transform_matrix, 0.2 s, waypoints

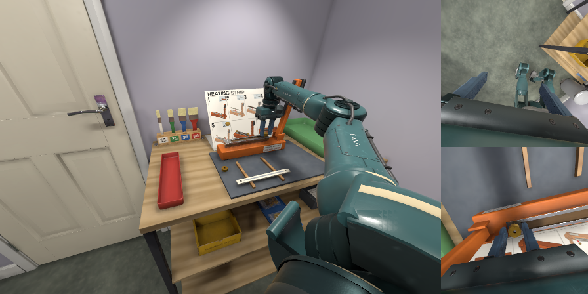R 425 -646 102, 0 0 -100, 40 92 0, 31. L 309 279 220, 0 0 -100, 0 -100 0, 110. Base. Head -42 29. Camera 97 -61 383, 65 -58 -49, -67 -74 0
right matrix: -0.916 0.400 -0.002 0.425 0.400 0.916 0.004 -0.646 0.004 0.003 -1.000 0.102; gripper: 0.031
left matrix: 1.000 -0.001 0.000 0.309 -0.001 -1.000 0.000 0.279 0.000 0.000 -1.000 0.220; gripper: 0.110
base: 0.000 0.000 0.000
head: -0.736 0.514

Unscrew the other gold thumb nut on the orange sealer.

right matrix: -0.621 0.784 0.000 0.426 0.784 0.621 0.005 -0.645 0.004 0.003 -1.000 0.102; gripper: 0.018
left matrix: 1.000 0.000 -0.001 0.309 0.000 -1.000 0.000 0.279 -0.001 0.000 -1.000 0.220
